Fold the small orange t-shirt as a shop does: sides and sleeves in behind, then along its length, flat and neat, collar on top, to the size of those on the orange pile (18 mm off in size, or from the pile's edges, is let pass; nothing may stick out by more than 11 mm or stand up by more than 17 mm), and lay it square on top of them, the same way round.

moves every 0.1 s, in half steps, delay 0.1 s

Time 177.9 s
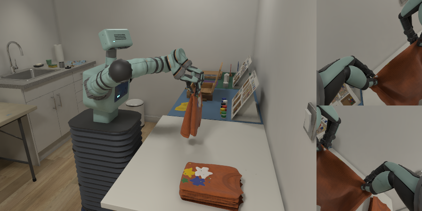C520 R544590535521597508595482473001t514530605i518543606m503543606e462547483 L554589570513597482405518527000t514472605i518458605m503460606e526568657

hold
hold
hold
hold
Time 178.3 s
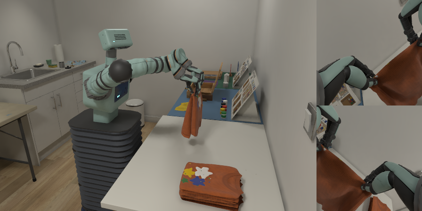C520 R544590535521597508595482473001t514530605i518543606m503543606e462547483 L554589570513597482405518527000t514472605i518458605m503460606e526568657

hold
hold
hold
hold
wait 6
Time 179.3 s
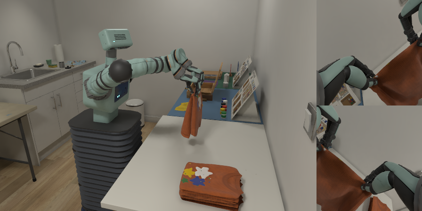C520 R544590535521597508595482473001t514530605i518543606m503543606e462547483 L554589570513597482405518527000t514472605i518458605m503460606e526568657

hold
hold
hold
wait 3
R501490498 L500492500
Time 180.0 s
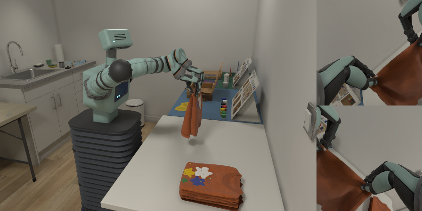C520 R544590535521597508595482473001t514530605i518543606m503543606e462547483 L554589570513597482405518527000t514472605i518458605m503460606e526568657

R504486497499498497500 L504486497499498497500
R507482494500498496500 L506482496498498495500
R508478493500500496500 L507478494498500495500
R508476493498500495500 L507476494498500495500
